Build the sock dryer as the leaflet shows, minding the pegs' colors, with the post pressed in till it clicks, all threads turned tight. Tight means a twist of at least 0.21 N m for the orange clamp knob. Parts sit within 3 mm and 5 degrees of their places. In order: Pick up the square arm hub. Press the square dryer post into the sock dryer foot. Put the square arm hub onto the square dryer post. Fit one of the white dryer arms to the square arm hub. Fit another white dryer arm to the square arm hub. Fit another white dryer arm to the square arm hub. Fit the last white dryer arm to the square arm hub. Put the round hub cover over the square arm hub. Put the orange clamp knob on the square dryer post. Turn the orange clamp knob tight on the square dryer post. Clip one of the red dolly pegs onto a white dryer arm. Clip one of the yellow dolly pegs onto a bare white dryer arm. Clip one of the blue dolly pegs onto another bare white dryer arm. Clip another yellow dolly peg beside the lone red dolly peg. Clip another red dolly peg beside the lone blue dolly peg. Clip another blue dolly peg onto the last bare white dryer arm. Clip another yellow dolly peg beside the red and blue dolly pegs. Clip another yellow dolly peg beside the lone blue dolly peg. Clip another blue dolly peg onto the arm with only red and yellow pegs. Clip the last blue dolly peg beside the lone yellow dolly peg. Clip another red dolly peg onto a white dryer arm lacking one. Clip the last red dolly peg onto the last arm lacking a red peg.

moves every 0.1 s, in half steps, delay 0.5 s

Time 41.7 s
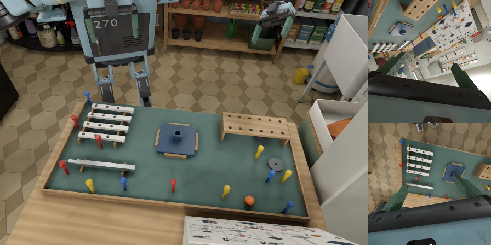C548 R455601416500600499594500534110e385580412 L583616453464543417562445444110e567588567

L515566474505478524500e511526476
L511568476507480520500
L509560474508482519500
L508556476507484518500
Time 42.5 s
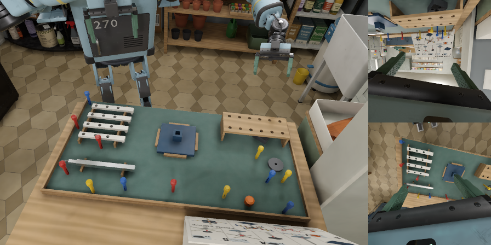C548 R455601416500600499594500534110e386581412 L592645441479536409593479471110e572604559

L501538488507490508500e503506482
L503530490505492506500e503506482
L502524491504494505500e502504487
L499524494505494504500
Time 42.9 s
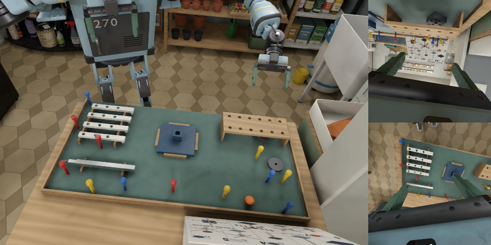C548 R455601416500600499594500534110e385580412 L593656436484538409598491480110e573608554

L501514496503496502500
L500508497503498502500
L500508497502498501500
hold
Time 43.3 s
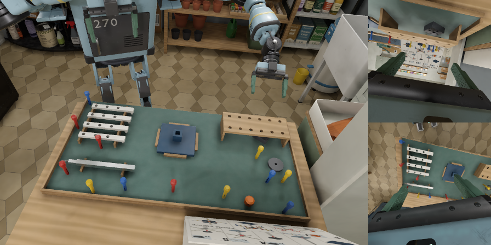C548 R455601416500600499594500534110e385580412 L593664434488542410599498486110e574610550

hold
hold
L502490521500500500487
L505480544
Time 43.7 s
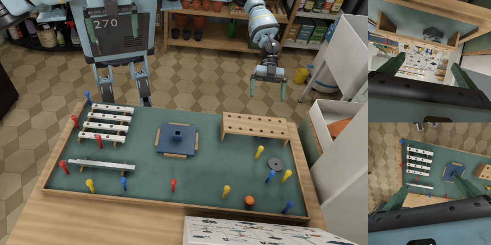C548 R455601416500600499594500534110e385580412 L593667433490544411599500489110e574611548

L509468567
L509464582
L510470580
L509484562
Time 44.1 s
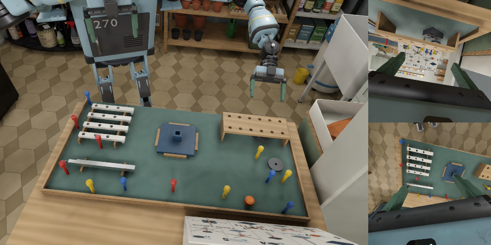C548 R455601416500600499594500534110e385580412 L593667433490544411599500489110e574611548

L508508529497502500500
L506526502
L504530485
L502530477
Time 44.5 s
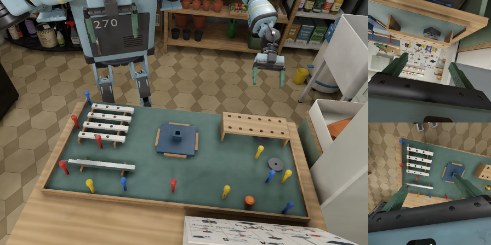C548 R455601416500600499594500534110e385580412 L595660448491544411599500490097e572606560

L500538463498500499500
L500550447
L495558426
L495562411499500502500e514538405
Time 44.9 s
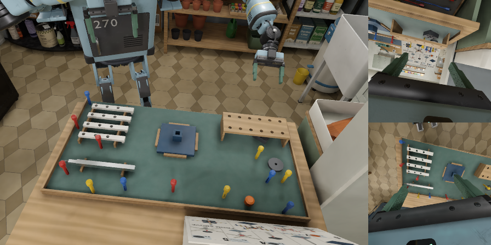C548 R455601416500600499594500534110e385580412 L597662453490543410599500489097e570605565

L491558406e507540400
L491546413498500499500e499538412
L491534433
L495522454
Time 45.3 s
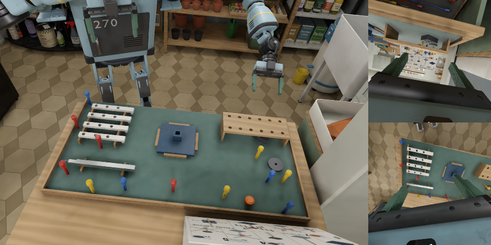C548 R454601417500600499594500534110e385580412 L597672444490542410599499489097e573609555

L498512479
L500502493
L500498500
hold
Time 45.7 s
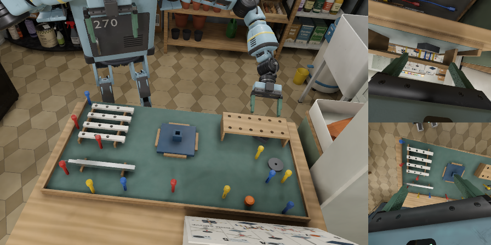C548 R455601416500600499594500534110e385580412 L595683424489541409599500488097e574617535

L500500497
L498506483
L495514466
L495516464
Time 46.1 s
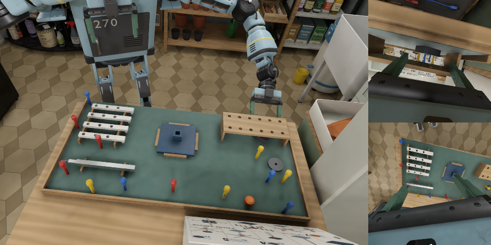C548 R455601416500600499594500534110e385580412 L594685420489541409599499488097e573620529

L497514468
L496512472501500498500
L495512474
L498512473500500500500
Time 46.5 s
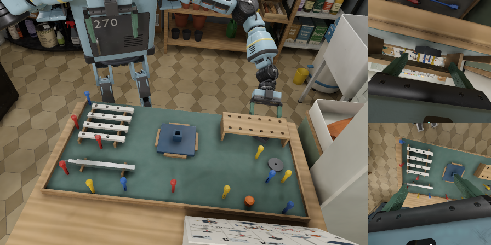C548 R455601416500600499594500534110e385580412 L594686418489541409599499488097e573621527

L496512475
L496508482
L499504492500500500460
L501502498500500500460
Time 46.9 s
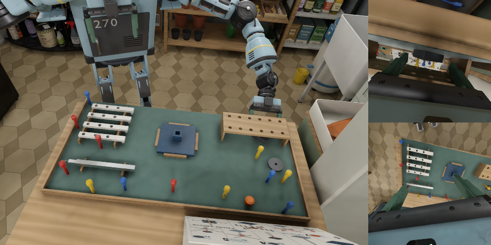C548 R455601416500600499594500534110e385580412 L593689410489541410599499488097e571624520

L500500500500500500460
L500500500500500500463
hold
hold
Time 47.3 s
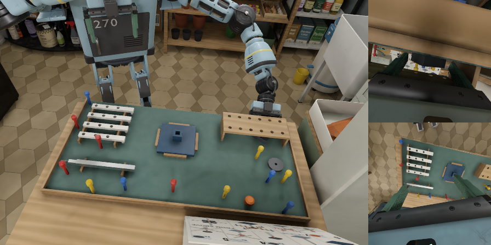C548 R455601416500600499594500534110e385580412 L592691406489541410599499488097e569627514

hold
hold
L500500503
L504498518
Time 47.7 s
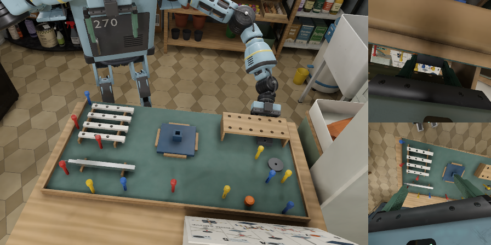C548 R455601416500600499594500534110e385580412 L592691406489541410599499487058e569627514

L505498536
L507496548
L506494552
L506494552
L506496552
L507496548
L506498542
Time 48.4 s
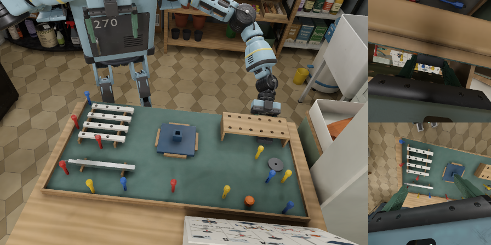C548 R455601416500600499594500534110e385580412 L593691410489541410599499488058e570626518

L502498524
hold
hold
hold
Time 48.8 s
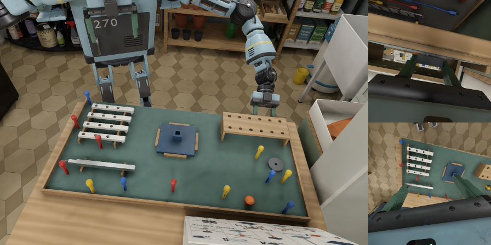C548 R455601416500600499594500534110e385580412 L594690421489541410599499488058e573624528

L503494520e504486515
L506484539e506476532
L506466539
L500446523
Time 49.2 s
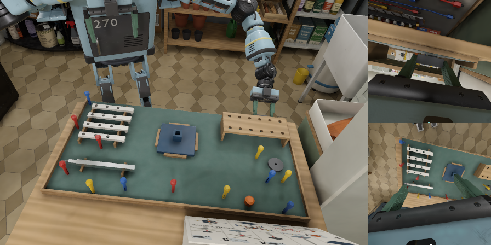C548 R455601416500600499594500534110e385580412 L595690427489541410599499488058e573622533

L490422507500504500500
L474404498500510500500
L443402492500520500500
L414412491500528500500
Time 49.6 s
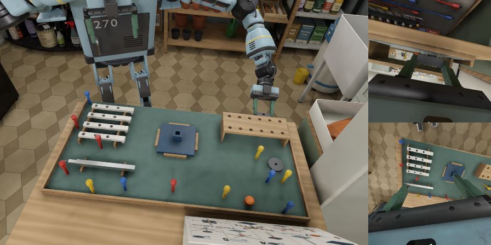C548 R455601416500600500594500534110e385580412 L596688431489541410599499488058e574620537

L393424489500534500500
L386434489500538500500
L381438488500540500500
L383440489500538500500e503484482
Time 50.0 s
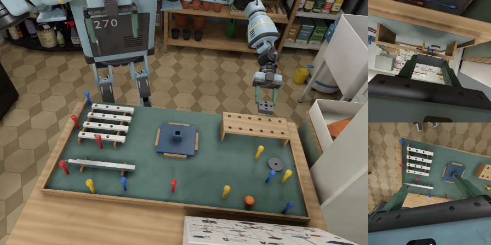C548 R455601416500600499594500534110e385580412 L593672433486541410599499485058e574612545

L383440489499538502500e504484475
L384438491499540502500e505482464
L386444492500538500500
L395442493500534500500
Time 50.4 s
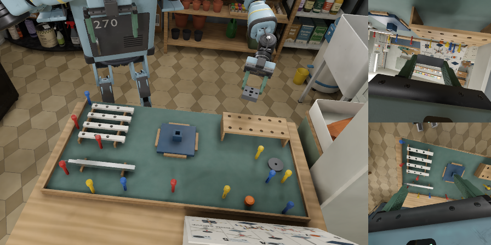C548 R455601416500600499594500534110e385580412 L572655431465541416592499462058e574607549

L418456496500528500500
L445472496500520500500
L474486498
L493494500499502502500
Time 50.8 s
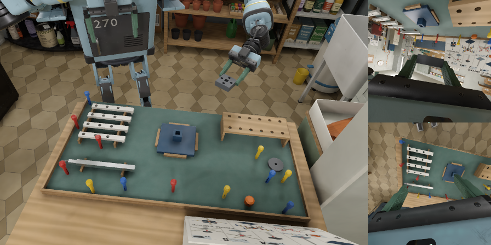C548 R454601416500600499594500534110e385580412 L546642429443541429577499437058e575604543

hold
hold
hold
B501502499
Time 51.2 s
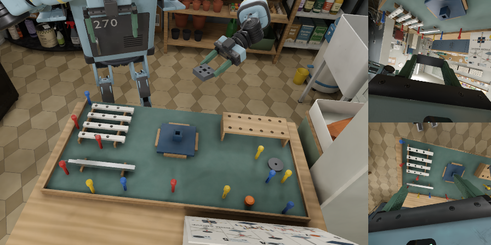C548 R454601416500600499594500534110e385580412 L528633428429542443562499422058e575601535

B501505496
B502509493
B504514490
B505518487
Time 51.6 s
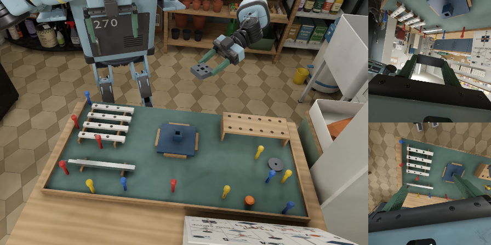C548 R455601416500600499594500534110e385580412 L527632428428541444562499421058e575601535

L503502500 B506521484
B506524482
B507526480
B508529478
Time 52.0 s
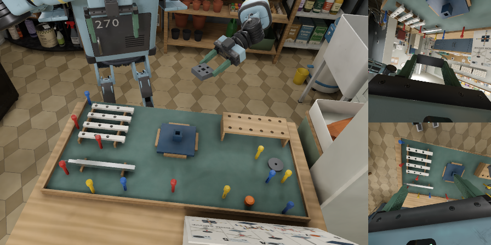C548 R455601416500600499595500533110e386580412 L528632426428541444561499420058e578601534

B509531477
B510534475
B510535473
B511537472
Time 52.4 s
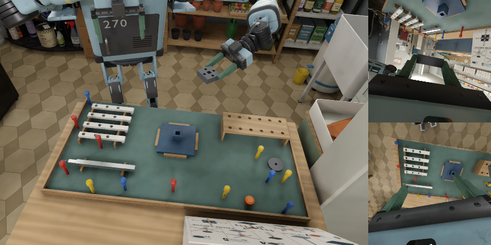C548 R460601416500600499596500528110e390580415 L533632422425541448557499418058e587601527

B511538472
B511538471
B511538471
B511538472
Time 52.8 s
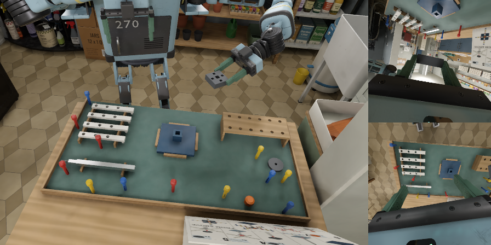C548 R467601415500600499598500521110e397580419 L540632416421541454550499414058e601601517

B511537472
B510536473
B509535474
B509533475
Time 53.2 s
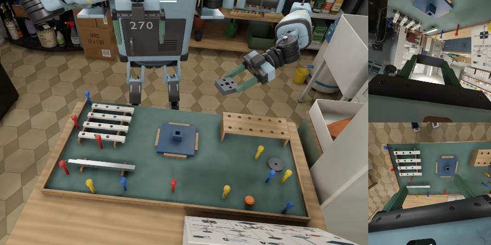C548 R475601413500600499599500512110e405580423 L548632408418541461543499410058e617601503

B509530477
B508528479
B507525481
B506522484
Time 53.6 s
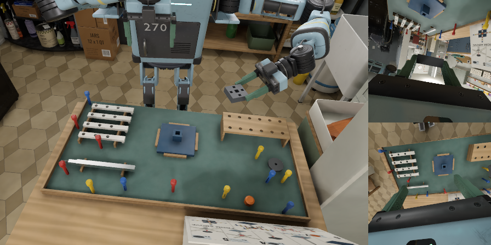C548 R482601410500600499600500504110e414580427 L555632399415541468535499406058e632601488

B505518486
B504515489
B503511491
B502507494
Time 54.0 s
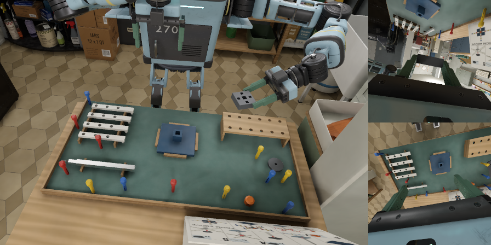C548 R488601408500600499600500497110e421580429 L560632392413541474528499404058e643601475

B501503497
hold
hold
hold
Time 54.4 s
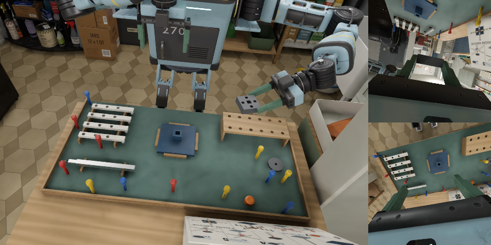C548 R491601406500600499600500493110e426580430 L562632387412541477525499403058e649601467

hold
R489516492504510501460e486500505
R476534482508520499460e473496510
R460556470514532495460e456498515
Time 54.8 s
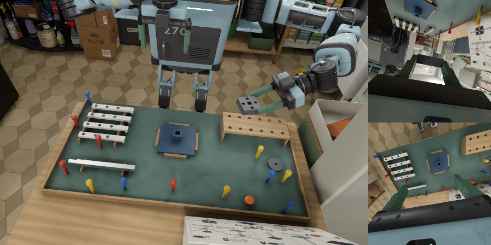C548 R491601406500600499600500492110e427580431 L562632386412541478524499403058e651601464

R449572462519542494460e451498518
R442578457520548493469e454502518
R444580455519550492500e455526514
R444584455518550489500e457548508
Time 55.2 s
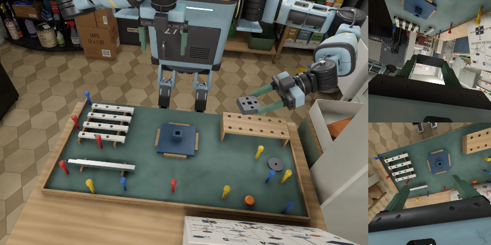C548 R490603405500600501599500487094e426580431 L562632387412541478524499403058e650601464

R443586452520548487500
R444584451516548485500
R447584450514550485500
R447584450512550484500
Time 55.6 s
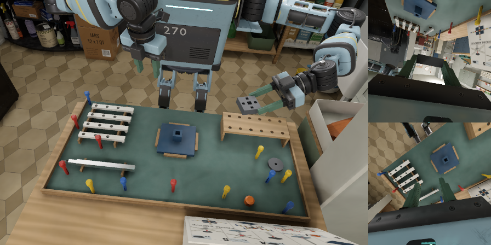C548 R479619397507599514590500457042e416580434 L562632386412541478524499403058e651601464

R447584448512550481500
R448584446510550480500
R448586446508550479500
R449586444506548479500
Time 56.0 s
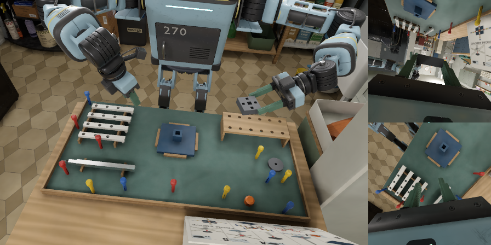C548 R466638386524595521568499427042e408592436 L562632386412541478524499403058e651601464

R449584444504548481500
R457580448502544481500
R466572455500538483500
R486554469498526489500
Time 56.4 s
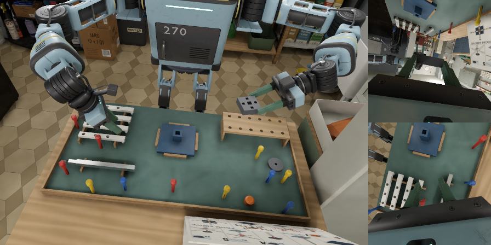C548 R455656375545588517536500407042e403605438 L562632386412541478524499403058e651601464

R500536483499514494500
R503518492
hold
hold
